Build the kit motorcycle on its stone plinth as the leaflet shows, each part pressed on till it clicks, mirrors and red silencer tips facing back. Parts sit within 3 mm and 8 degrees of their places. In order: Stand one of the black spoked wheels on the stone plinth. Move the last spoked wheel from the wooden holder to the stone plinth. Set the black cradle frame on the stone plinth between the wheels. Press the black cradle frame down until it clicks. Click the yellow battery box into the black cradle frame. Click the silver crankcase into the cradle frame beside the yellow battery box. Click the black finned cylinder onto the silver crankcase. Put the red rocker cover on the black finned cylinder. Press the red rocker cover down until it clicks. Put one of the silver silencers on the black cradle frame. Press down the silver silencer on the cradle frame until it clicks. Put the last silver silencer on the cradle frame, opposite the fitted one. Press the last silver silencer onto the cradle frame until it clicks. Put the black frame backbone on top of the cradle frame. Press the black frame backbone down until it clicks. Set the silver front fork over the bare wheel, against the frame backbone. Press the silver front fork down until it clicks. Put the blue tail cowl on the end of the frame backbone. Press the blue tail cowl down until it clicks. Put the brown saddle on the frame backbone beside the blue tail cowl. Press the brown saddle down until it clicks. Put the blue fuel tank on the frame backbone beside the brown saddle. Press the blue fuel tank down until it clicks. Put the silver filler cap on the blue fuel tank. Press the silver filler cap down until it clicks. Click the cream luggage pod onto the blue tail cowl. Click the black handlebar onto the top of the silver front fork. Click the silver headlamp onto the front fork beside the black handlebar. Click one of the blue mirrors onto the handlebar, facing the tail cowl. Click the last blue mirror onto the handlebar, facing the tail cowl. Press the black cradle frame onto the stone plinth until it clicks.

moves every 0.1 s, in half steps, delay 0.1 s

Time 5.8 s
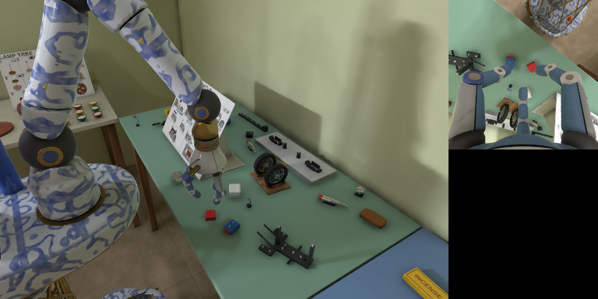C532 R485628405500600500447500585047t500468646i527516646m473516646e431504407

B547532486
B544531486
B542530487
B538527488
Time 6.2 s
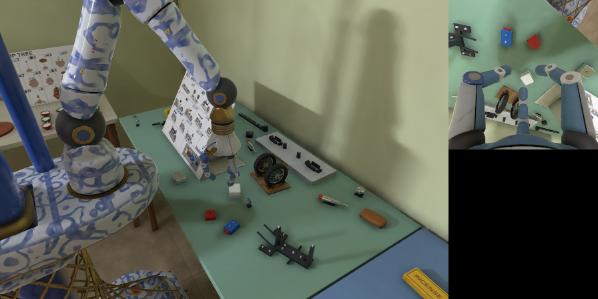C532 R496628425500600500451500587047t500468646i527516646m473516646e443504432

B534524489
B529520491
B523517493
B517513494
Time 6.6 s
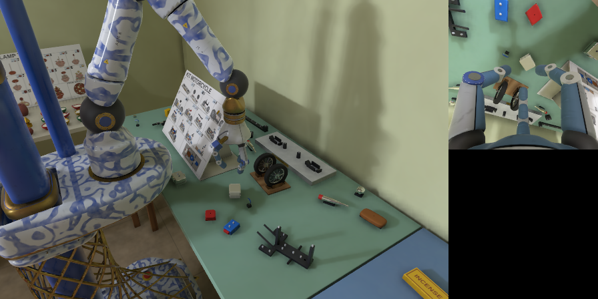C532 R503628437500600500454500589047t500468646i527516646m473516646e450504445

R498498499 B512508496
hold
hold
hold
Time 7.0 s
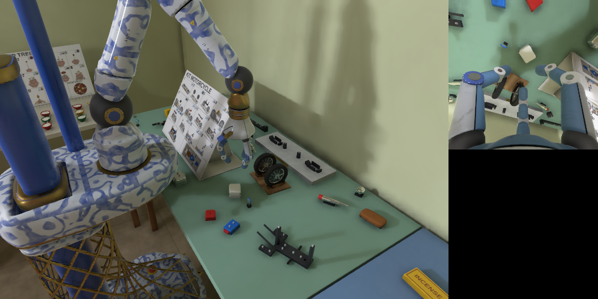C532 R505628441500600500454500589047t500468646i527516646m473516646e451504448

hold
hold
hold
R510500512
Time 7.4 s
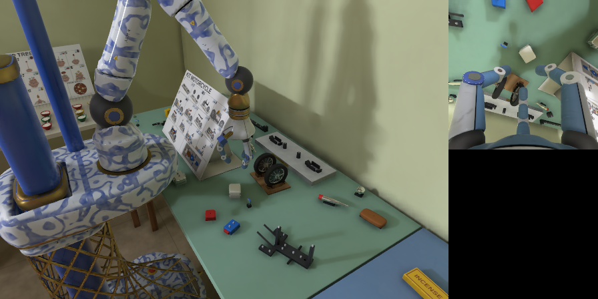C532 R505627441500600500454500589047t500468646i527516646m473516646e451504448

R521500529500502500500
R540500554
R556500575500504500500
R569502591500504500500
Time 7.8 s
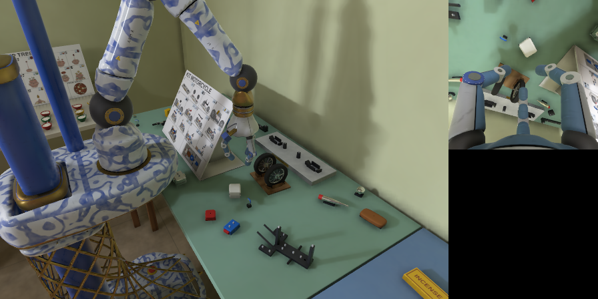C532 R511627449500600500455500589047t500468646i528516646m473516646e456507453

R574502598501504498500
R564506586501504498500
R548512565
R528514539501502498500
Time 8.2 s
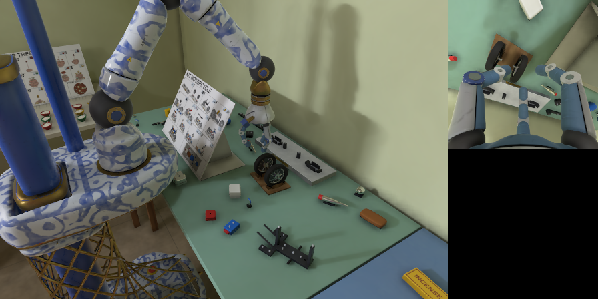C532 R524629467499600500458500591047t500468646i528516646m473516646e464515462

R512510515
R504504504
hold
hold
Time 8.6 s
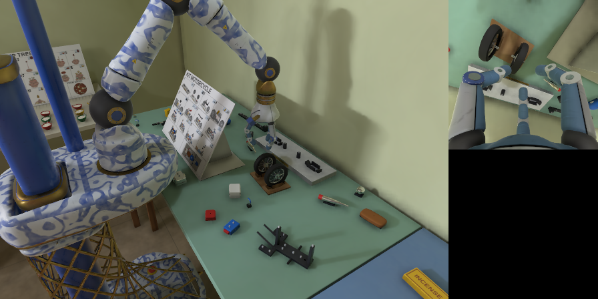C532 R527630471500600500459500591047t500468646i528516646m473516646e465516463

R498500499
Ri496497501m504498501
hold
Rm504498501
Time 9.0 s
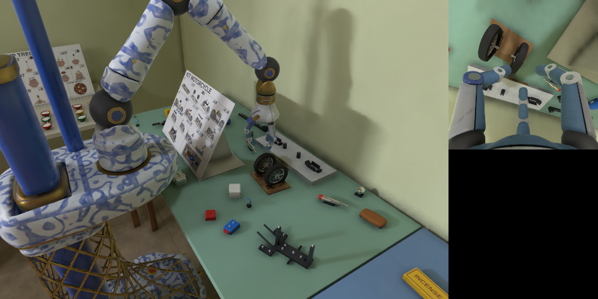C532 R527630471500600500459500591047t500468646i527516646m473515646e465516463

Ri495497501m505497501
Ri495497500m505497500
Ri494497500m506496500
Ri493496499m506496499
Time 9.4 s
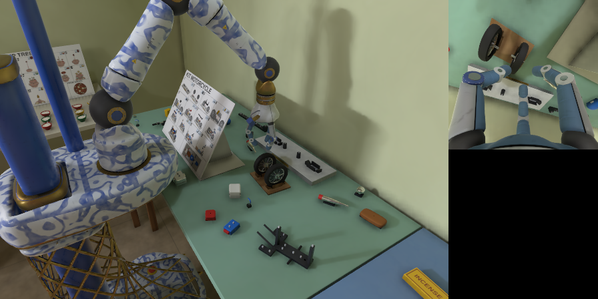C532 R527630471500600500459500591037t500468646i521512648m480512648e465516463

hold
hold
hold
R504510497
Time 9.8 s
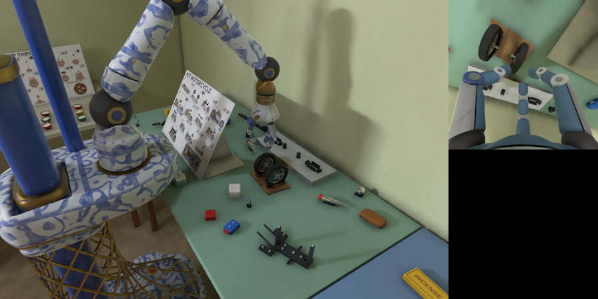C532 R527630471500600500459500591029t500468646i515509647m484509647e465516463

R505522494501502498500e512512508
R504540496
R501550498
R503542499
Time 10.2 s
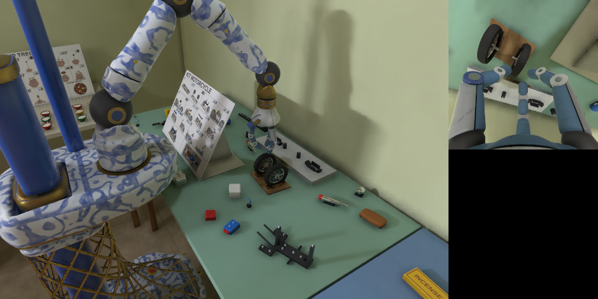C532 R528635470500600501459500591028t500468646i515508647m485509647e467518464

R501526498
hold
hold
hold
